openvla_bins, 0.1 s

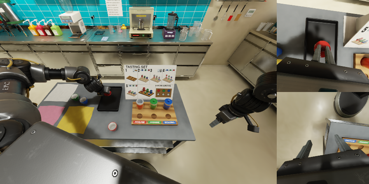R 440 168 532, 0 66 75, -94 25 -22, 76. L -251 0 775, 9 21 97, 98 13 -12, 15. Base. Head 20 49. Camera 703, 0 -66 -75

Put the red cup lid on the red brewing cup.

128 128 128 128 128 128 177 144 132 122 128 132 133 29 128 128 128 128 128
